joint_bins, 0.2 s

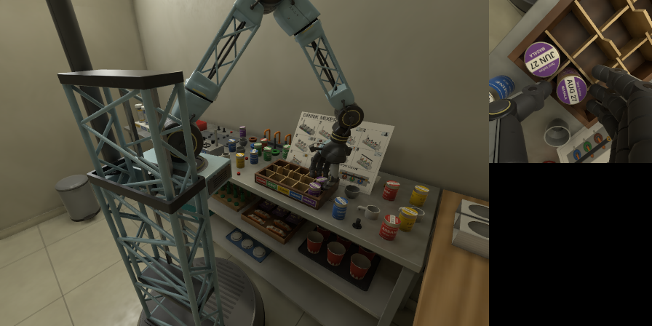R joints 43 32 -15 117 20 42 -102, 391 -418 883, -1 18 -98, 86 50 9, 56, tips 0 -40 176, 30 39 178, 0 40 178, -30 38 178. Torso joints 478. Base. Camera -435 -510 1367, 78 43 -46, 47 -88 -3

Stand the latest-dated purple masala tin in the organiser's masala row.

127 125 127 128 127 131 130 94 128 128 128 128 128 128 128 128 128 128 128 128 128 128 128 128
